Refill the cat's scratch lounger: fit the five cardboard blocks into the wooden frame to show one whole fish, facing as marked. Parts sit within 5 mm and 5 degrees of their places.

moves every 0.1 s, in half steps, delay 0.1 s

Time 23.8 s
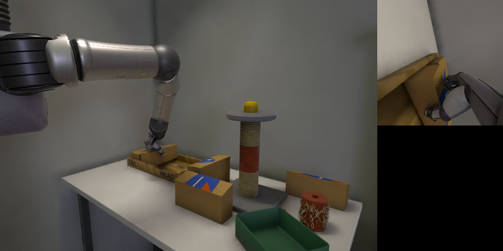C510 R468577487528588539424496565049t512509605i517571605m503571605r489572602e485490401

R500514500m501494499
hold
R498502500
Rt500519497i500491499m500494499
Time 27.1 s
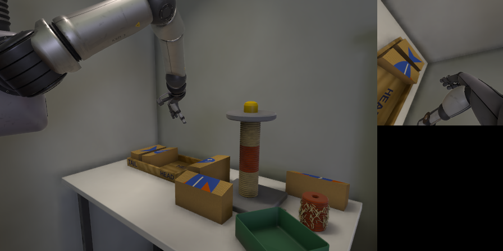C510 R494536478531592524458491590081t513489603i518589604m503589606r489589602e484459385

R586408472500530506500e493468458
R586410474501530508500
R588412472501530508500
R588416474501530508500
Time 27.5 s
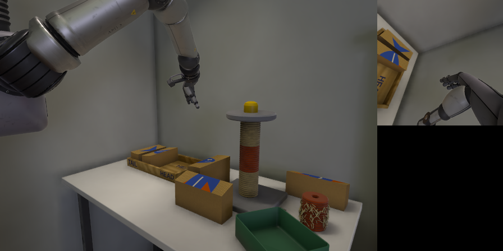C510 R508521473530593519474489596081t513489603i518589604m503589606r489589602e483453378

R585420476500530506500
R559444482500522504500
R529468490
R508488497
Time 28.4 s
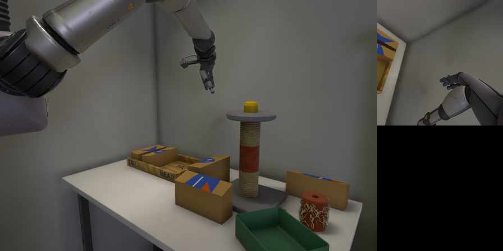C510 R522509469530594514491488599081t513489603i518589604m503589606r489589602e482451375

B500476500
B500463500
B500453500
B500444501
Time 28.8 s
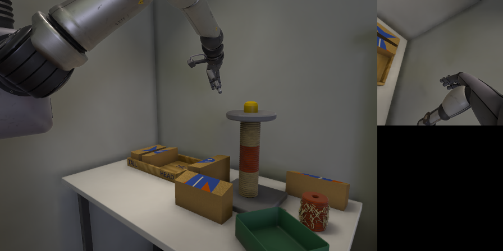C510 R530509462530594514490489599081t513489603i518589604m503589606r489589602e489451369

B500439501
B500436500
B500436500
B500438500
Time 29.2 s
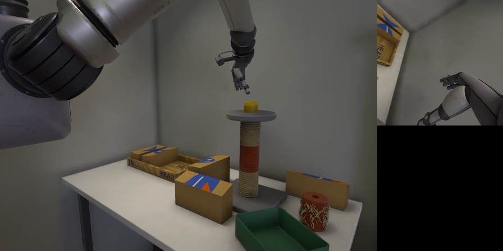C510 R550509444530594514490488599081t513489603i518589604m503589606r489589602e508451352

B500443501
B500450500
B500460500
B500472500
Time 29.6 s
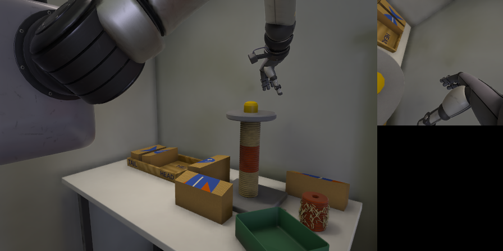C510 R567509430529595514490488599081t513489603i518589604m503589606r489589602e527451336

B500484500
hold
hold
hold
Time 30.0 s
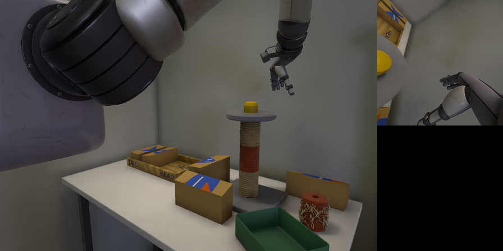C510 R573509424529594514490488599081t513489603i518589604m503589606r489589602e533451331

hold
hold
hold
hold
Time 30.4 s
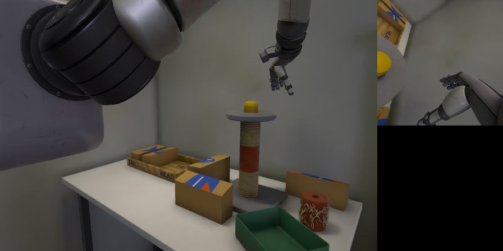C510 R572509424530594514490488599081t513489603i518589604m503589606r489589602e533451331

hold
R515530489500512502500
R538560473502524506500
R559584458505534508500
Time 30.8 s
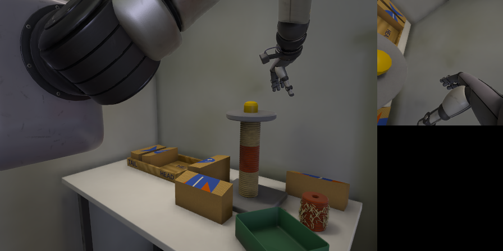C510 R573511424530595513493488599081t513489603i518589604m503589606r489589602e533451331

R571588447505538508500
R574588441505538508500
R574588439505540508500
R572592443507540508500
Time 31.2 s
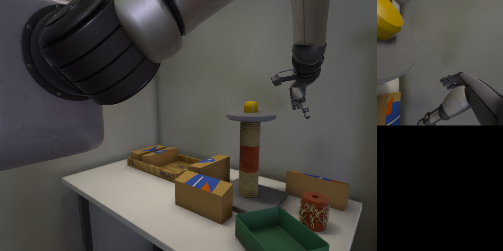C510 R585526415527596510515486598081t513489603i518589604m503589606r489589602e536455330

R569598449507540508500
R560606462508542505500
R549610477508544505500
R528610502508544505500
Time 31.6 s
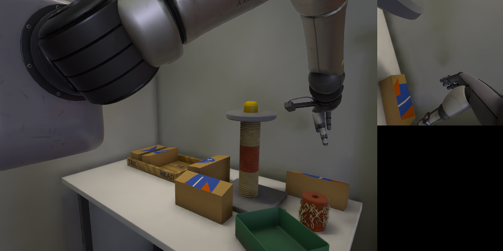C510 R597543407525597508538483591081t513489603i518589604m503589606r489589602e539462332

R510602523508544505500
R493586539508542505500
R483568543508538503500
R482540533506526502500
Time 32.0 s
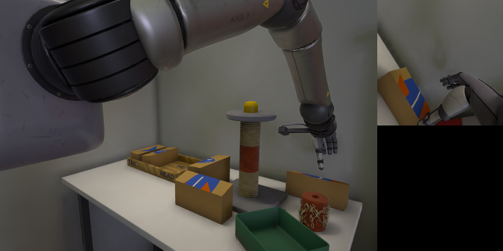C510 R599559410523597506560481578081t513489603i518589604m503589606r489589602e537470347

R487518519504514500500
hold
hold
hold
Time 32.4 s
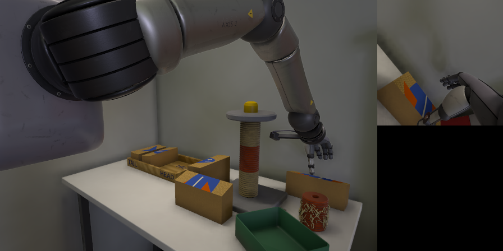C510 R597563414523597507567479572081t513489603i518589604m503589606r489589602e532474357

hold
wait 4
R498528498t500512501i500492501m500492500r500490500
R498558498t500516501i500488501m500488500r500487500
R498578496500502500500t500514501i500487501m500489500r500487500
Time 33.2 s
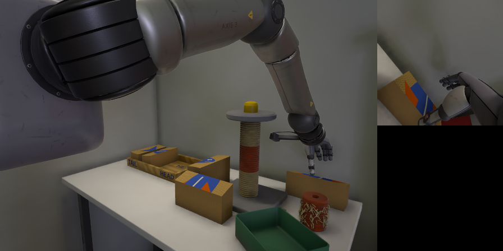C510 R597565413523597507567479572076t513496604i518584606m503585606r489584602e532475357

R500572498t500510500i500489500m500489500r500489500
R498552500i500496500m500495500r500494500
R496532500t499500500i500497500m500495500r500496500
Rt500507500i500498500m500498500r500497500
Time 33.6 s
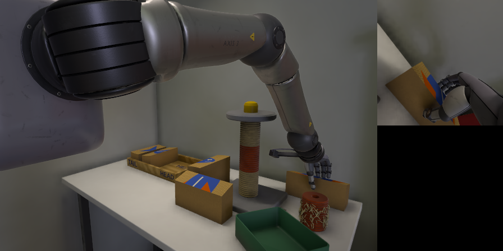C510 R597577413523597506567479571054t513506605i518572606m503573606r489571602e534485358

Rt502526496i499487499m500493499r501496500
Rt504542488i499478496m500489497r501494500
Rt505545485i499476495m500487497r501492500
Rt504539489i500479497m500489498
Rt503531493i500484498m500492499r500495500
R500490498500494500500t502522496i500489499m500495499r500496500
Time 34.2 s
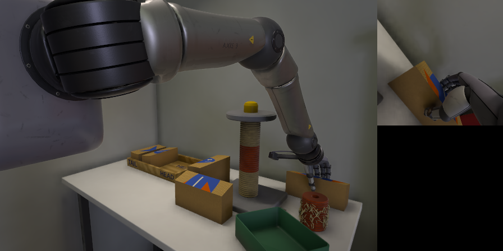C510 R597577413523597506567479571049t512509605i518570606m503572605r489573602e534486359

R504466496500482500500t501513499i500494500m500497500r500497500
R509432491500472500500t501508499i500497500m500499500r500498500
R515400487500462498500t499506500i500498500
R517378481500458498500t499504500i500499500m501500500
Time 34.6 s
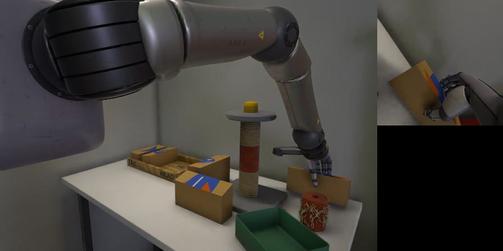C510 R598572412522597508560480578052t513508605i518572606m503572605r489573602e537483353

R518368477498456498500t499509500i500496500m500498500r501497500
R516362475498458498500t500518498i500491500m500495500r501496500
R512362475498460498500t501531493i499483498m500491498r501494500
R501362478500460498500t502538489i499479497m500489498r500493500
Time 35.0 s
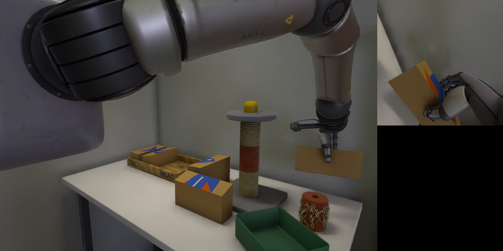C510 R601551409520597512539481590051t513508605i518571606m503572606r489572602e545476334

R491364481500462498500t501535490i500481497m500490498
R477366486500464498500t500531492i500482497m500490498
R465368490500466498500t499524495i500486498m500492499r501496500
R450372497500468498500t498518497i500490499m500494499r501497500
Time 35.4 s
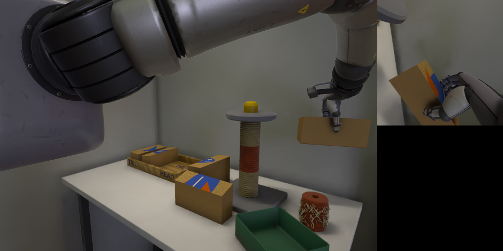C510 R601532406519597515521481596049t514509605i518571605m503571605r489572602e546472321

R438378502498468500500t498514499i500493500m501496500r501498500
R426386507498472500500t498511499i500495500m501497500r500499500
R417394512498474500500t499509500i500497500m500498500
R409400518500476498500t499507500i500498500r500499500
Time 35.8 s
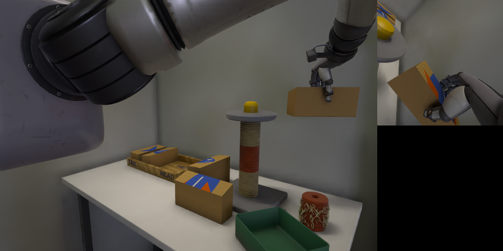C510 R590510407516597518501481598051t512507605i518570605m504571606r489572602e543465316

R401408523500478498500t500510500i500496500r500498500
R397414525500480500500t501518498i500492499m500495499r500497500
R394422527500482500500t502528495i500486499m500492499r500496500
R411438524500486500500t503535491i499482497m500490498r500494500
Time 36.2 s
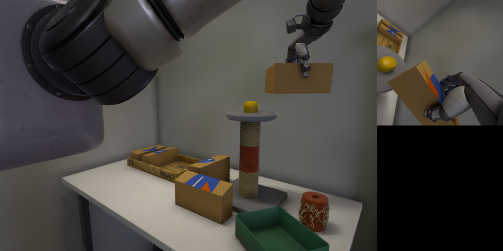C510 R574495410514597520489481598050t512508605i518570605m503571605r489572602e539457314

R443464514t502532492i499483498
R472484506t501527494i500485498m500492498
Rt500520497i500489499m501494499r501497500
Rt499515498i500492499m501496499r501498500
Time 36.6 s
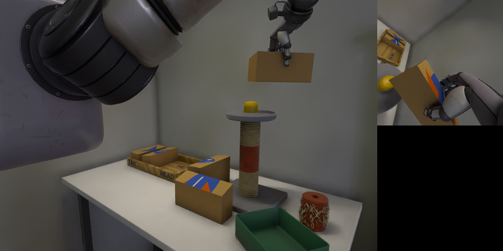C510 R565489413513597521484482597049t513509605i518570605m503571605r489571602e536453314

Rt499512499i500494500m500497500
Rt498508499i500497500m500498500r500499500 B500501500
Rt498507500i500498500 B500507501
Rt499508500i500496500 B499520503
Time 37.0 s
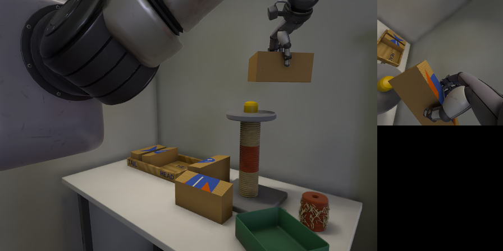C510 R565489413513597521484481597051t512508604i518571605m503571605r489572602e536453314

R494496504t500514499i500494500m500496500r500498500 B498534505
Rt501521497i500490499m500494499r500497499 B498546507
Rt502530494i499485499m500492499r500495499 B498555509
Rt502528495 B497561510
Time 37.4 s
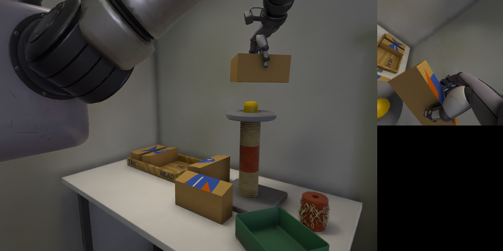C510 R551489425513597521483481597050t512508605i518570605m504571605r489572602e526452323

Rt501524496i500487499m500493499 B497562510
Rt501520497i500490499m500494499 B497560509
Rt500516498i500492499m500496499r500497500 B497556509
Rt500513499i500494500r500498500 B498548508
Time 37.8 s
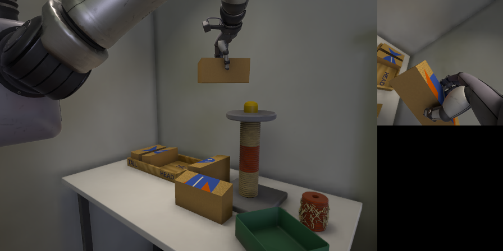C510 R528489445512597521480482596050t512508605i518570606m503571605r489572602e506452342

Rt500511499i500495500m500497500r500497500 B499536506
Rt500510499i500496500r500498500 B499523503
Rt500513499i500494500
Rt500519498i500490499m500495499r501497500
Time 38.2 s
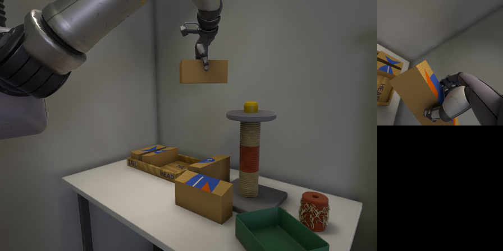C510 R515489455512597521478482596051t513508604i518571606m503571606r489572602e493453354

Rt500521497i500489499m500494499r501496500
hold
Rt500520497i499490499
Rt500519497i499491499m501495499
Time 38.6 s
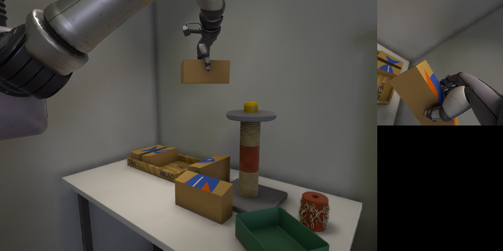C510 R516489454512597522479481596050t513508605i518570605m503571605r489572602e493453353

Rt500517498
Rt500516498i500492499m500496499r500497500
Rt499514499i500493500
Rt499513499i500494500m500497500
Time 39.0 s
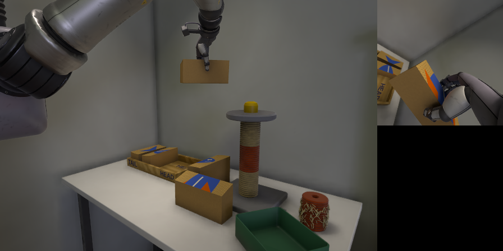C510 R516489454512597521478481596050t513508604i518570605m504571605r489572602e493453354

Rt499512499
Rt500516499i500492500m500496500
Rt500519497i500491499m500495499
R494504500500498500500
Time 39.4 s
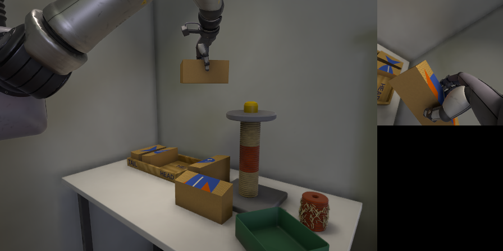C510 R516489454512597521478481596051t512508605i518570605m503571605r489572602e493453354

R483534509500490498500t500520497i500490499
R469570518500480496500t500518498i500491500
R458600529500470494500t500515499i500493500m500496500
R452616535500462494500t500513499i499494500m500497500
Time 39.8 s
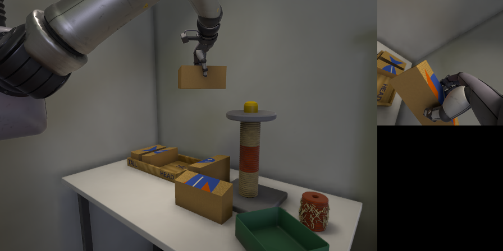C510 R514494455512597522474482595050t513508604i518570605m503571605r489572602e494454354

R448622538500460494500t499512499
R446622538502460494500t500514499
R446620538502464494500t500517498i500491499m501495499
R444620538502468494500t500519498
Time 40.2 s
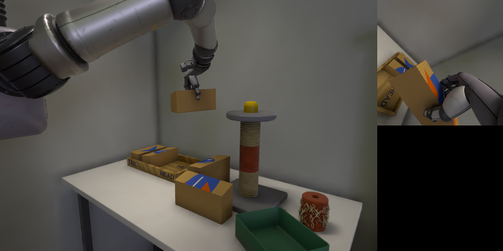C510 R505516462510596524451483586051t512508604i518571606m503571606r489572602e498463361

R445618540502472496500
R443620540502472496500t500518498
R443618540502474496500
R443618540502476496500t500516498i500492500m500496500
